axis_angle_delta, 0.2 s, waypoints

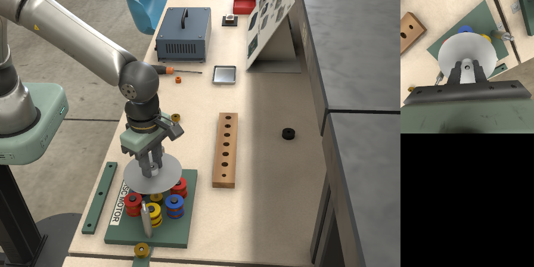R 527 -275 134, 0 0 -100, -50 -87 0, 26. Camera 726 -932 782, -10 76 -64, 99 10 -4

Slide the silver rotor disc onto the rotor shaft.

position: 0.0 0.0 -0.4; gripper: 0.0
